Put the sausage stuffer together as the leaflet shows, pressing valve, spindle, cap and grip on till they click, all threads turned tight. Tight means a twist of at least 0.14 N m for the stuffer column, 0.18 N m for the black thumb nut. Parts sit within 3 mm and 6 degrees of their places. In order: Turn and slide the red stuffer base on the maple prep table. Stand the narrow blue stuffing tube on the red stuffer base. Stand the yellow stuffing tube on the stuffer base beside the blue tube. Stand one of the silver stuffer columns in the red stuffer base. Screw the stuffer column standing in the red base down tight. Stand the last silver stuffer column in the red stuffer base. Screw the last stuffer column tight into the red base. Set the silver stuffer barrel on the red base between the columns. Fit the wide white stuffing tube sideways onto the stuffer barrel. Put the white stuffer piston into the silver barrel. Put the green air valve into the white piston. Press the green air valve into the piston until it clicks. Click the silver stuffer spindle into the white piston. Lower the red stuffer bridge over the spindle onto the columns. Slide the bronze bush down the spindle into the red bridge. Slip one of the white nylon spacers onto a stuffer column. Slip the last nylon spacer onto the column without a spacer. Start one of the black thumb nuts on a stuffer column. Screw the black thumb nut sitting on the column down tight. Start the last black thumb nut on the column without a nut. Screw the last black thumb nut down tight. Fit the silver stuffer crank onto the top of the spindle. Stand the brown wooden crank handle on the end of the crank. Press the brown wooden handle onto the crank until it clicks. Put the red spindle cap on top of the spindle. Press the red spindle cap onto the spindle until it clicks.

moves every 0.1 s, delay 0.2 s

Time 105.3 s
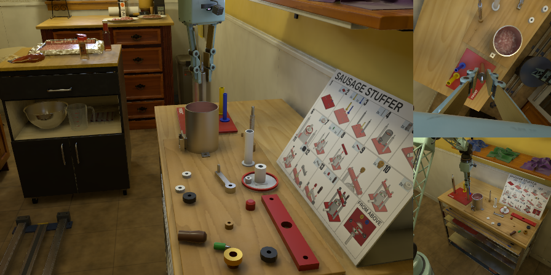C525 R496582543500600500408500461024e405434502

R501500501500542500500
R501500501500542500500
R501500501500542500500
R501500501500542500500
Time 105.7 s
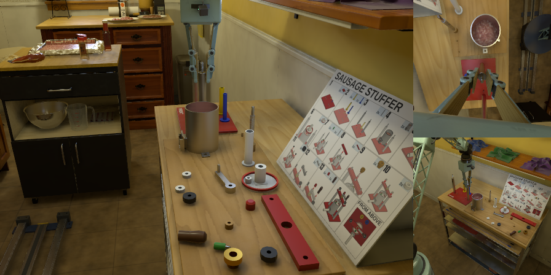C525 R495583543500600500404500530024e405434502

R501500501500542500500
R501500501500542499500
R502500501500542499500
R502500501500542499500
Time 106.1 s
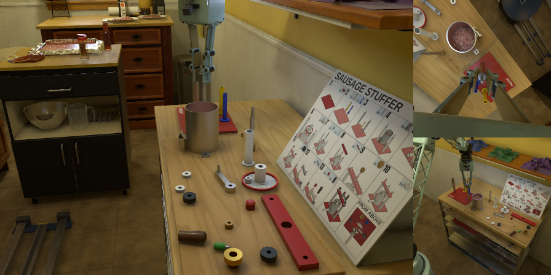C525 R495583543499600499434500575024e405434502

R502500501500542499500
R502500501500542499500
R502500501500542499500
R502500500500542499500
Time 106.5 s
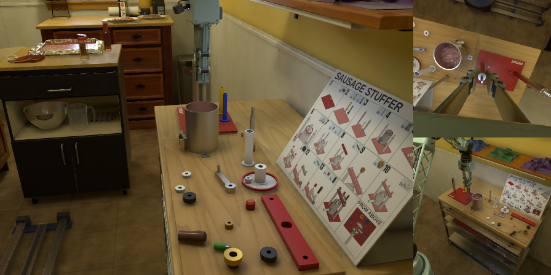C525 R495583543499600500490500600024e405434502

R502500500500542499500
R502500500500542499500
R502500500500542499500
R502500500500542499500
